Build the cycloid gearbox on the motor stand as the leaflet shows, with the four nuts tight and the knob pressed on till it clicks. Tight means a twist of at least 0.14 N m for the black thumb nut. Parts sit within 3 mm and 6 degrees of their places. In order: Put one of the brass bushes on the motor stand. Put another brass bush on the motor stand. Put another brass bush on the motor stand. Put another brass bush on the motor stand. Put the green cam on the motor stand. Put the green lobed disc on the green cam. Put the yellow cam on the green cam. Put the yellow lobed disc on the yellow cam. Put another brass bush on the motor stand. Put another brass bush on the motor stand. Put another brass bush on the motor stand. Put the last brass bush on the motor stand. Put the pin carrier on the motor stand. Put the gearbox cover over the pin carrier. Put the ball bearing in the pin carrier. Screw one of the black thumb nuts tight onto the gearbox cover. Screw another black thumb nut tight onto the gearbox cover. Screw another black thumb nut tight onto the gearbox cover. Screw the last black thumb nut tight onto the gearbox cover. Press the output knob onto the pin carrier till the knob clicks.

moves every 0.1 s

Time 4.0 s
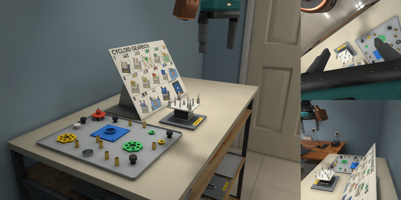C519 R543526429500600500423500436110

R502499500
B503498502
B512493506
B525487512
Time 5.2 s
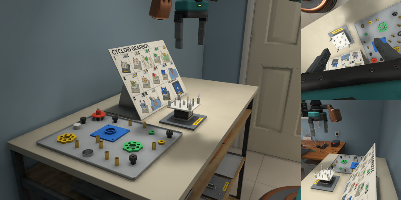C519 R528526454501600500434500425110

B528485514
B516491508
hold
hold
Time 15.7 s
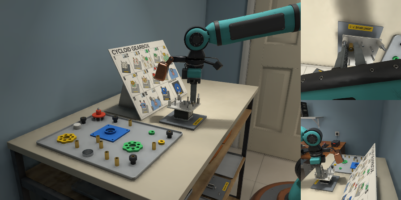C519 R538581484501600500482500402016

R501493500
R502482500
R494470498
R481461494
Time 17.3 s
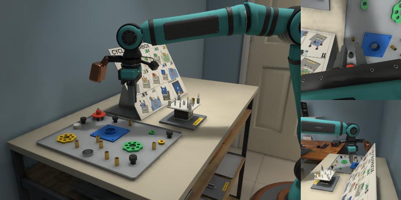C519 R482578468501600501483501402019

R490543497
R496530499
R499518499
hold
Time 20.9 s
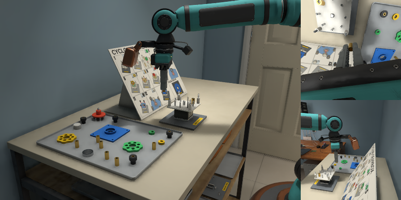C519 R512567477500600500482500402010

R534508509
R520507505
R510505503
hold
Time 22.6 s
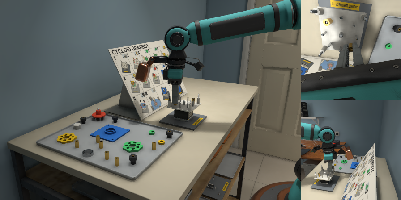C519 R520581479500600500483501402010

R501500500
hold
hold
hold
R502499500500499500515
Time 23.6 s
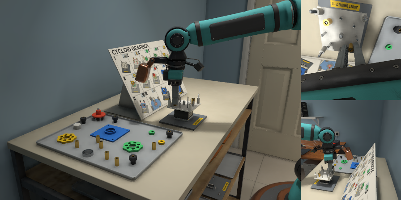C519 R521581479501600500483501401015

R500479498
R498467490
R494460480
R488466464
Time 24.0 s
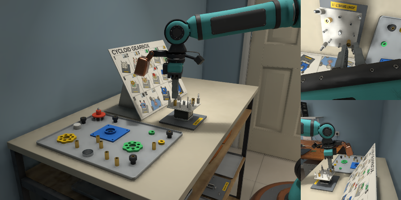C519 R520574477500600501483501401015

R483476450500500500503
R480489440
R479499436
R478508435
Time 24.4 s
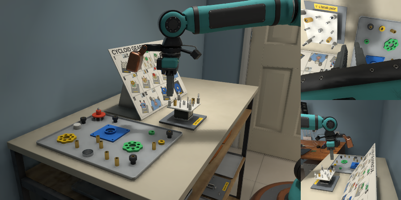C519 R513568460501600501483501401018

R478515436
R479523438
R480530440499501500503
R482535444
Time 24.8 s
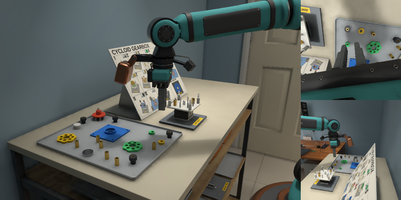C519 R506575441501600501483501401022

R483538448
R487537459
R491533470499500501500
R496525482
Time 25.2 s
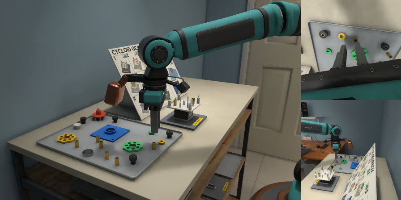C519 R501586427501600501483501401021

R499516491
R500508496
hold
hold
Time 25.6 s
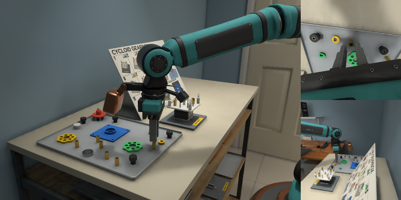C519 R500591424500600500483500401021

hold
hold
R501507500
R501515501
R501518501
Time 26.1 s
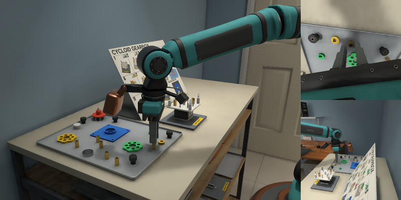C519 R500592424500600500483500401021

R501515500
R501509500
hold
R501500500
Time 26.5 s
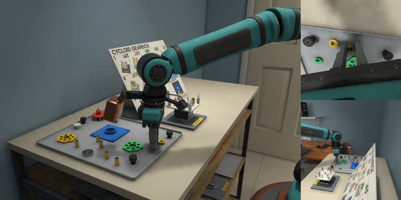C519 R500597424500600500483500401021

R501499500500500500478
hold
hold
hold
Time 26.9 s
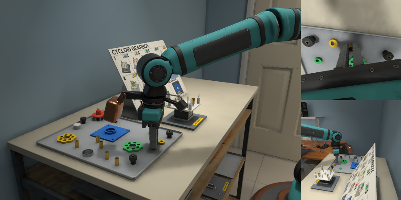C519 R500597424501600500483500401010

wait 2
R502487501
R503475503500502500500
R507462515500507500500
R513455529500512500500
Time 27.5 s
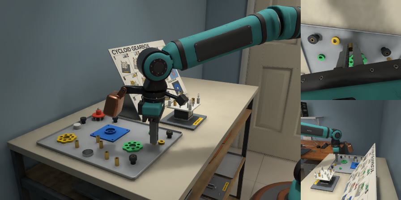C519 R501592425500600500481500402010

R519456544500516500500
R523458555500518500500
R525463560500519500500
R526465563501519500500
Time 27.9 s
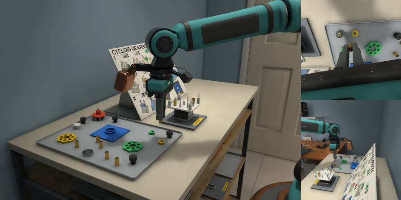C519 R507579440500600499463499407010

R527468565501519500500
R528470566501519500500
R528474568501520500500
R528479569501520500500
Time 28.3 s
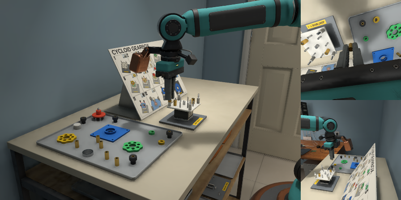C519 R514570458500600499447499415010

R529486570501519500500
R529493569501519499500
R526500561501516500500
R521507550501514500500
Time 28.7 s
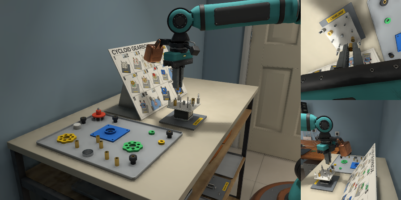C519 R523566481500600499429500430010

R515510534
R509509520
R505506510
R503503504
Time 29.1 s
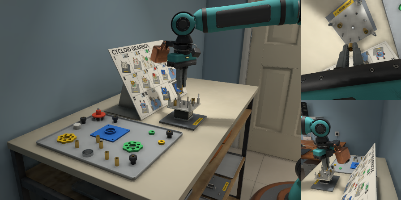C519 R527569490500600500424500435010

hold
hold
hold
R501508500
R501517499500501500500
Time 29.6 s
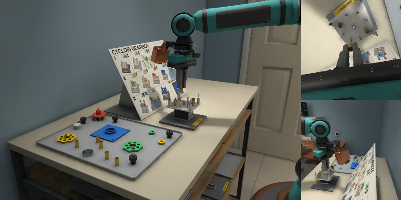C519 R527570490500600500424500435010

R501522499
R501521499
R501517500500500500500
R501515500
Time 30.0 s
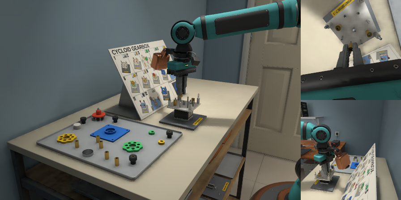C519 R527577490500600500423500436010

R501513501
R502511501
hold
hold
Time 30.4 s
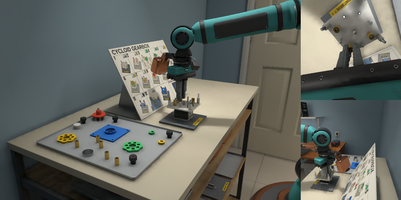C519 R527581490500600500424500436010

hold
hold
R502500500500500500515
R502500500500500500506
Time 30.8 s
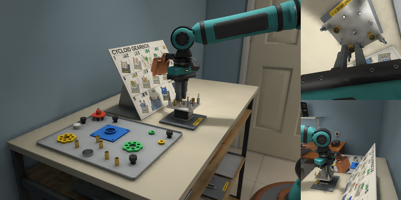C519 R527582490500600500423500436025

hold
hold
R501497500
R501488500
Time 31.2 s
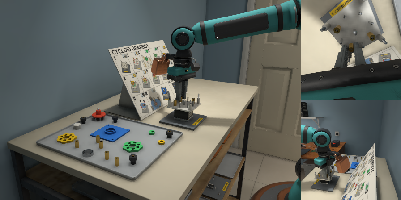C519 R527581490500600500423500436016

R499477499
R492465493
R481459484
R467466473
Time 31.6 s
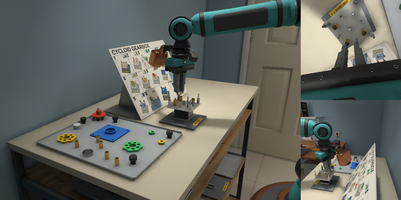C519 R524572488500600500423500436016

R455478464
R447490458
R443499455
R443504454
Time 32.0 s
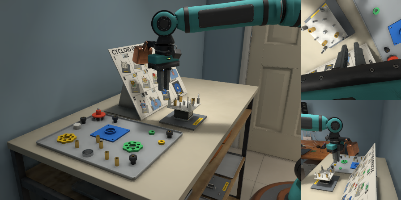C519 R507568475501600501423501436016

R443509454499500500503
R444513454
R444516455
R444518455
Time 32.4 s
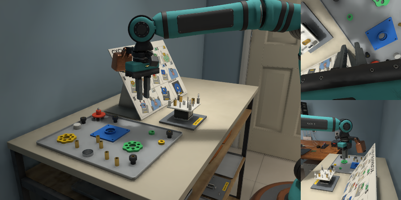C519 R489573461501600500424501436019

R445520455
R445520455
R445521456
R445522456
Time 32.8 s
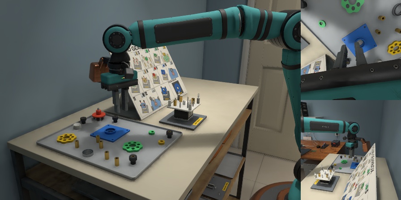C519 R471579448501600500424501436019

R448524458500500501503
R457526465
R468527474
R480522484
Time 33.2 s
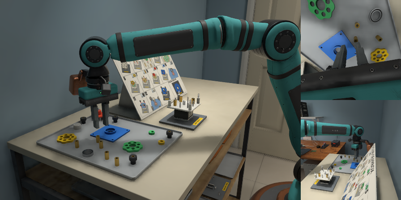C519 R458588437501600500424501435022

R490516491
hold
hold
hold
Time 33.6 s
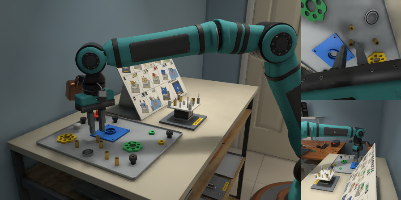C519 R456591436500600500424500435022

R501500500
hold
R501499500
R501500500
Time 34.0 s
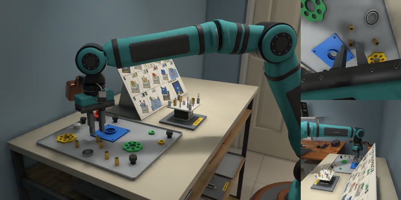C519 R456591436500600500424500435022

R501507500
R502514501
R502516501
R502513501
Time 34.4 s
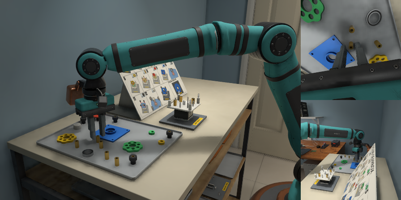C519 R456595436500600500424500435022

R501508500
hold
hold
R501499500500500500478
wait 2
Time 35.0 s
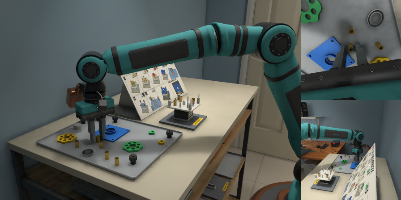C519 R456597436500600500424500435022

hold
hold
hold
hold
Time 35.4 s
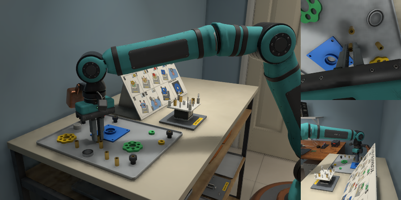C519 R456597436500600500424500435011

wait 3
R502487500
R505475502
R517463508
R531457515
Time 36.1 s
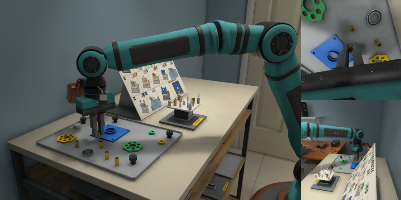C519 R457592436500600500424500435011

R546458523
R556463527
R562468530
R565471531
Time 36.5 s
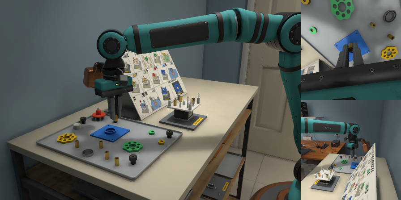C519 R472580444500600500424500436011

R566472532
R566473532
R566474532
R567476533
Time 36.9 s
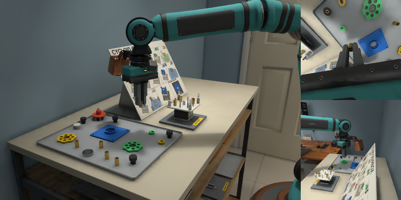C519 R489573452500600500424500435011

R567479533
R568482533
R568488533
R568494533
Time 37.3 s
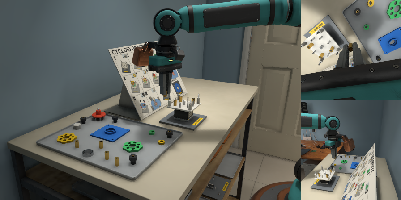C519 R513567464500600500424500435011

R560501529
R550507524
R534509516
R520509509
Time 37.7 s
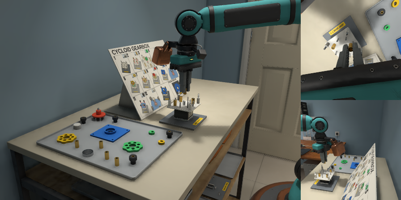C519 R529568472500600500424500436011

R510505505
R505503502
hold
hold
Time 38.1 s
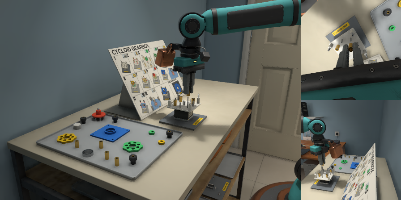C519 R531570473500600500424500435011

hold
hold
R501508500
R501517500
R501522500
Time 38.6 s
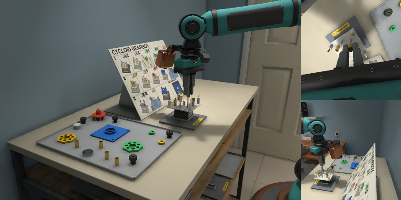C519 R531572473501600500424500435011

R501520500
R502517500
R502515500
R501513500
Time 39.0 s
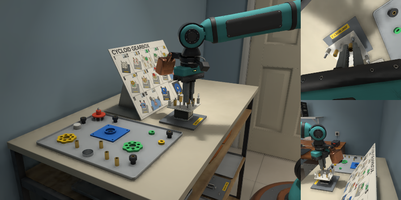C519 R531578473501600500424500435011

R501511500
R501507500
hold
hold
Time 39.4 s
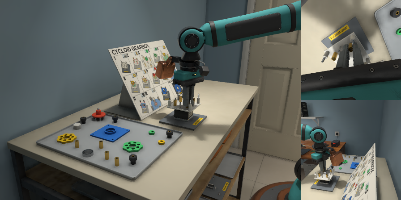C519 R531581473501600500424500435011

hold
hold
R501499500500500500514
R501499500500500500505
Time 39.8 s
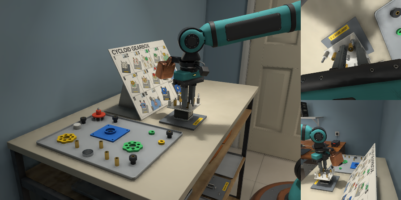C519 R531582473500600500424500435023

hold
hold
R501493500
R501484500
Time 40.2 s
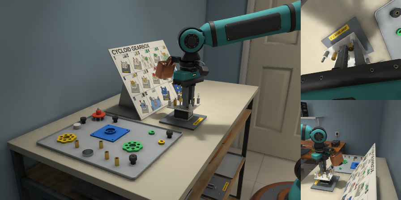C519 R531581473501600500424501435016

R497473497500498500500
R489463491500494500500
R476465483500490500503
R462475474500486500500
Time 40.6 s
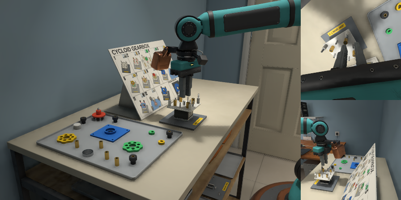C519 R527571470501600500428501431019

R452488467500483500500
R446497463500481500500
R445505461500480500505
R446514462499481501500
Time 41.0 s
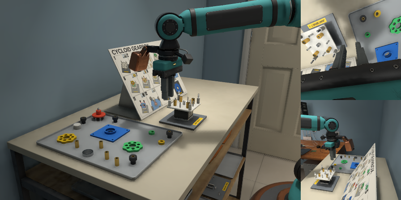C519 R510570459501600501443501418024

R454527468499481501504
R467542477499481501500
R481548486499484500500
R491546493500488500500
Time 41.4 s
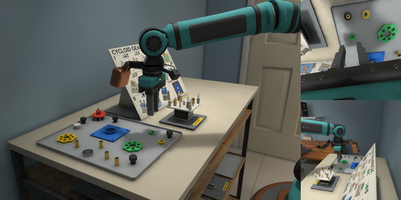C519 R499583452501600500460501408028

R497535497500493501503
R499523499500496501500
R500512499
R501505500
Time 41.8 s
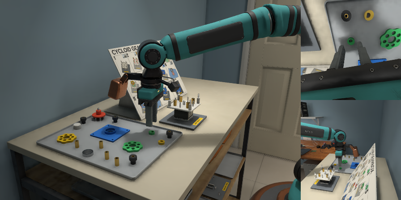C519 R498591451500600500465501406031

hold
hold
hold
R501502500500497500500
R501506500500494500500
